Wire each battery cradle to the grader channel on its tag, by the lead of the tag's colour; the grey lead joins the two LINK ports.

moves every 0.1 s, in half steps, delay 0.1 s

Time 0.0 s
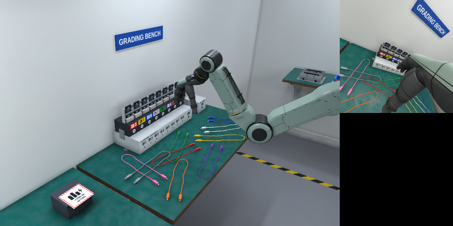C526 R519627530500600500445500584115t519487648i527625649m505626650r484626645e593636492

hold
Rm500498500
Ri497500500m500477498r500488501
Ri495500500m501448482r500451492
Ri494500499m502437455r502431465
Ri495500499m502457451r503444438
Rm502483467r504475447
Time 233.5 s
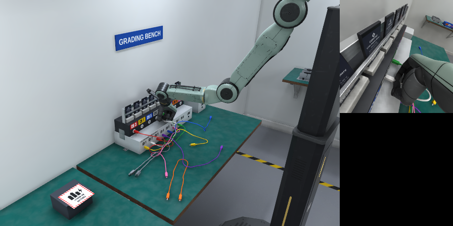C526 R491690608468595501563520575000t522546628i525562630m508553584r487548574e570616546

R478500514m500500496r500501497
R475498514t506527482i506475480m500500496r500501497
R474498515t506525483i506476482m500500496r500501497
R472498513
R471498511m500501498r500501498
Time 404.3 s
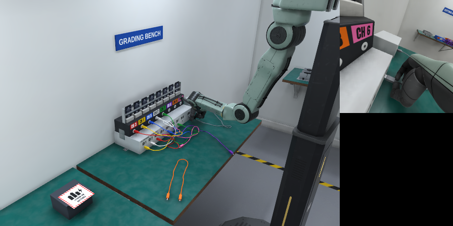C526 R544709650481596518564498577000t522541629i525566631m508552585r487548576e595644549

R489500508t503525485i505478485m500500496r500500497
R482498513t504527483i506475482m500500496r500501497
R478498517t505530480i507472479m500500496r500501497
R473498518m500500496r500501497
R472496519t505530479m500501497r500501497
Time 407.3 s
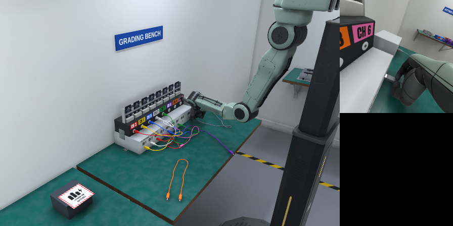C526 R544709650481596518564499577000t522545630i525566632m508554576r487552567e594644550

hold
R475496514
R478496511
R476496511
R472496513
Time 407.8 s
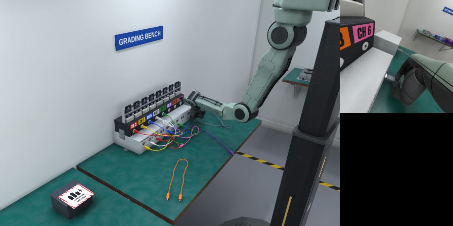C526 R543709650481596518564499577000t522545630i525566632m508554576r487552567e594644550

R471496514
R470496517
R472496519
R473496520
R474498522
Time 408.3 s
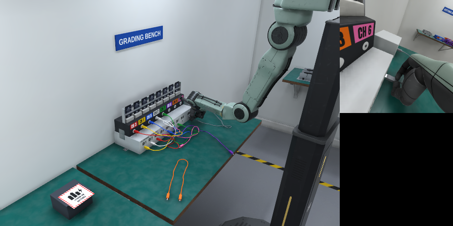C526 R543709650481597518565499576000t522545630i525566632m508554576r487552567e593644550

R475498524
R474500522
R472500519
hold
R472498519
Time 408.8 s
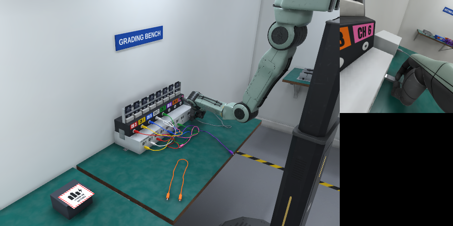C526 R543709650481597518564499577000t522545630i525566632m508554576r487552567e594644550

hold
hold
R475496514
R478496511
R476496511
R472496513
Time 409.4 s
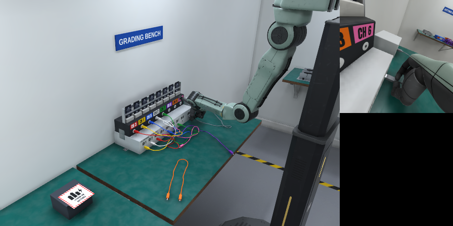C526 R543709650481597518564499576000t522545630i525566632m508554576r487552567e594644550

R471496514
R470494517
R470496520
R473496520
R474496522
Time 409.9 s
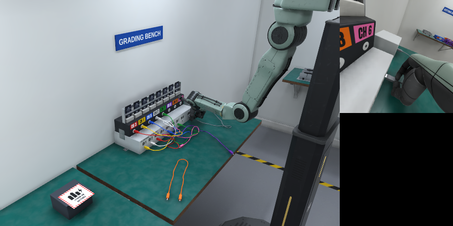C526 R543709650481597517565499576000t522545630i524566632m508554576r487552567e593644550

R475498524
R473500520
hold
R472500519
R470498517
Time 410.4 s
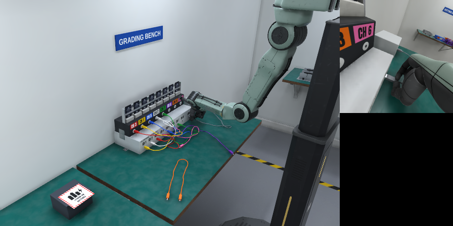C526 R543709650481597518564499577000t522545630i525566632m508554576r487552567e593644550

hold
hold
R478496514
R484496509
R492498503
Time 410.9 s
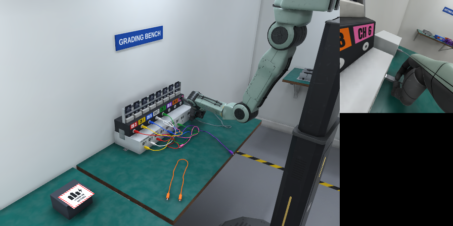C526 R543709650481596518564499577000t522545630i525566632m508554576r487552567e594644550

R497498500
R499500498
hold
hold
R495500506
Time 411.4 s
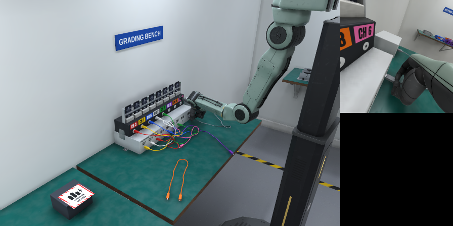C526 R543709649480596518564499577000t522547629i525565632m508554576r487552567e595645549

R491500512
R485500514
R479498516
R476498518
R473498520
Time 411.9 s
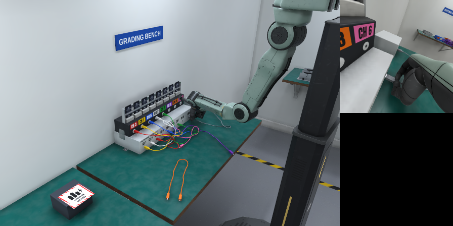C526 R543709650481597518564499577000t522547629i525565631m508554576r487552567e594644550

R472498519
R470498523
hold
R471496524
R468494524
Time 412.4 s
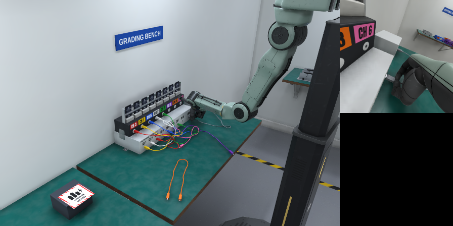C526 R543709650481597518565499576000t521547629i525564631m508554576r487552567e593644551

R467494522
R466496521
R464496519
R466498521
R467500522
R467498522
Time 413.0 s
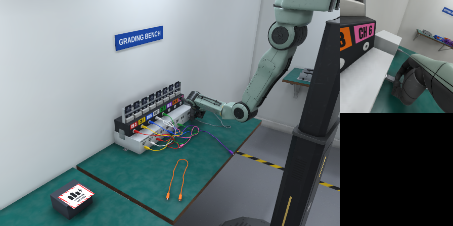C526 R543709650481597518565499576000t521547629i525565631m508554576r487552567e593644551

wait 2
R468496524
R466496525
R468496527
R466496528
R466494528
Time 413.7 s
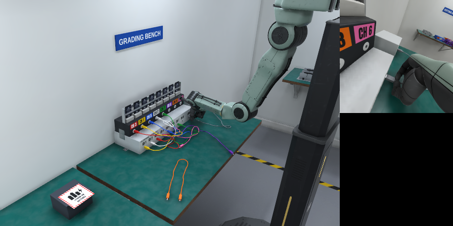C526 R543709650481597517565499576000t521547629i525565631m508554576r487552567e593644551

R465494526
R464494525
R462496523
hold
R465498523
R466498525
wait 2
R466496525
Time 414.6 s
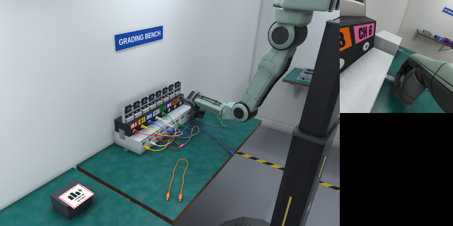C526 R543709650481597517565499576000t521547629i525565631m508554576r487552567e593643551

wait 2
R474496519
R482496513
R494498505
R499498498t506528480i507471478
R500498497t504520486i505479484m500499503r500498503
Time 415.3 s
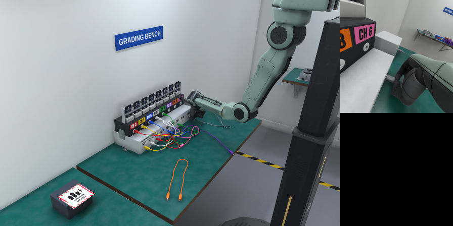C526 R543709650480596518564499577000t521547629i525564631m508554576r487552567e594644550

Rt502504496i501497495m500498509r500497508
R501498502t501491501i499510499m500499508r500499508
Rt501489501i499512500m500500505r500498508
R502500499t500489501i498512501m499500503r500499505
Rt500494499i499504500m499500506r500499503
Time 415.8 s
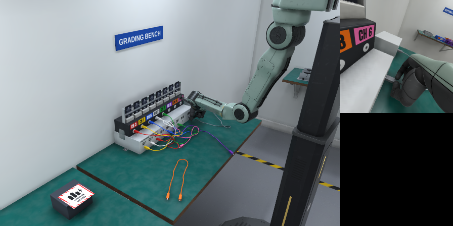C526 R543708651480596518564499577003t522540629i524572630m508553584r487549577e594644550

Rt500499499
Rt500501500
R500504500t500502500i500499500
R500508500
R500508500
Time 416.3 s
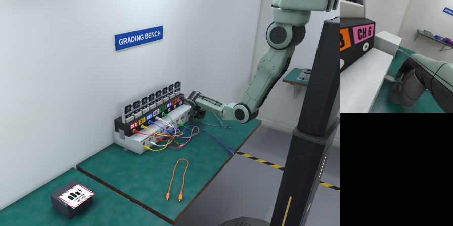C526 R543709650480596518564499577009t522536629i523577630m508552590r487548579e595644549

R501508502i500499500
Rt500503500i501495500
hold
Rt500503500i501495500
Rt500502500i500495500
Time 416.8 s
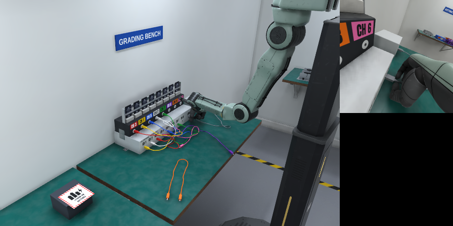C526 R544710651480596518564499577004t522539629i524573630m508552590r487548579e594644550

Ri500495500
Rt500503500i500495500
Rt500504500i501495500
Rt500504500i501495500
Rt500500499i500499500
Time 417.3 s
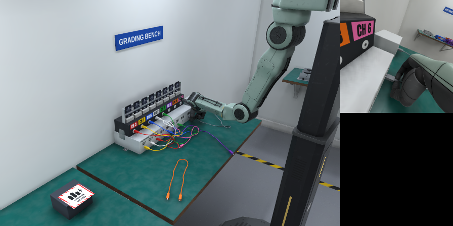C526 R544710650480596518564499577000t522543629i525566631m508552590r487548579e594644550

Rt501511494i502489493m500500498r500500499
Rt503522487i504480486m500499496r500500496
Rt505529481i506474479
R497496500i506475480m500500496r500500496
R496492501t504526483i506475481m500500496r500500497
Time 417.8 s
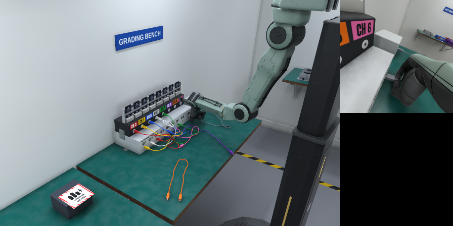C526 R544711650480596518564499577000t523547627i526562629m508552586r487548576e594644550

R494484505t504525483i506476481m500500496r500500497
R494484505t504526483i506475481m500500496r500501497
R492484506i506475480m500500496r500501497
Rt505527482m500500496r500501497
Rt505527481i507474478m500501497r500501497
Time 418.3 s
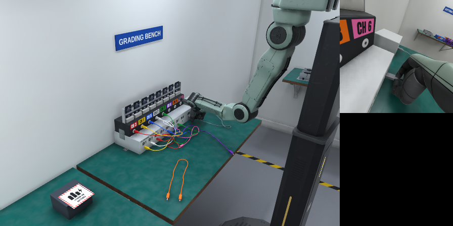C526 R543711650481597518564499577000t523550627i525561630m508552580r487549571e594644550

hold
R495486506m500502498r500501498
R498492504r500502499
R503500500t505526481
Rt503518487i504482485m500500502r500499503
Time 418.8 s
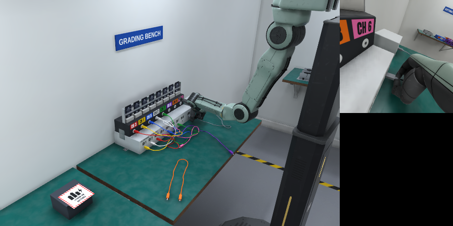C526 R543711650481596518564499577000t522550628i525561630m508554576r487551567e594644550

Rt501501497i501500496m500499505r500497507
R500498500t500488502i498513500m500499508r500498507
Rt500486502i497515501m500500507r500499507
Rt500486503i498513502m500500505r500499506
Rt500495500i499505501
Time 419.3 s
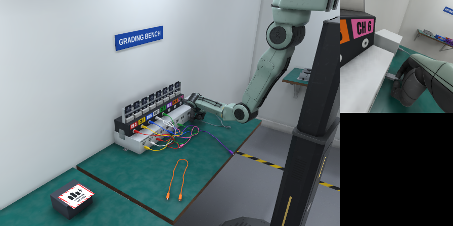C526 R544711650480596518564498577002t522541629i524572630m508553583r487549576e594644549

Rt500500499i500501500m500500503
Ri500499500
R498494501t500501500m500500502
R498486501m500500502
hold
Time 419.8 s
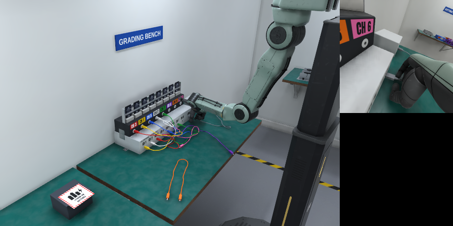C526 R544711650480596518564499577009t522536628i523576631m508553588r487548580e594644549

hold
R500500500m500500501
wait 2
R498500501
R498500504t500501500i500498500
Rt500504500i501495500
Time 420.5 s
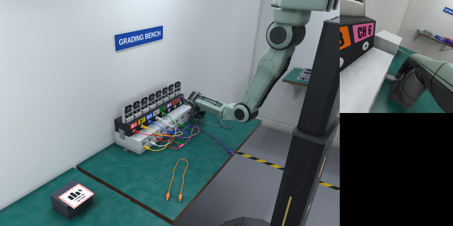C526 R543709650480596518564499577008t522537629i523576631m508553590r487548580e594644550

Ri501495500
Ri501495500
Ri500495500
Rt500502500i500495500
Rt500503500i500495500
